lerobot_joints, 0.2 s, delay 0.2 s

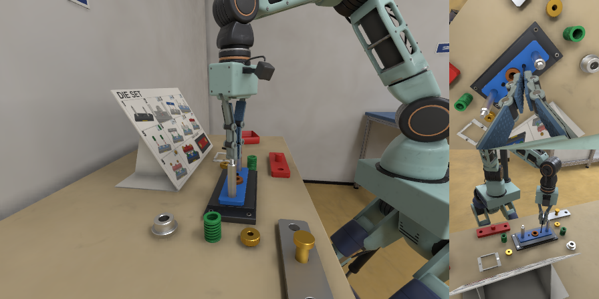R joints 38 29 58 95 -26 71 -114, 514 34 130, 1 0 -100, 66 75 0, 4. Torso joints 253. Base. Camera 565 467 272, -7 -95 -30, -100 7 -1
{"j1.pos": 38.4, "j2.pos": 28.8, "j3.pos": 57.8, "j4.pos": 94.6, "j5.pos": -25.8, "j6.pos": 70.8, "j7.pos": -113.7, "grip.pos": 3, "t1.pos": 252.9, "forward.pos": 0.0, "left.pos": 0.0, "turn_left.pos": 0.0}

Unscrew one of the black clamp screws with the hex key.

{"j1.pos": 42.1, "j2.pos": 31.6, "j3.pos": 64.2, "j4.pos": 94.9, "j5.pos": -30.0, "j6.pos": 71.9, "j7.pos": -140.3, "grip.pos": 0, "t1.pos": 252.8, "forward.pos": 0.0, "left.pos": 0.0, "turn_left.pos": 0.0}
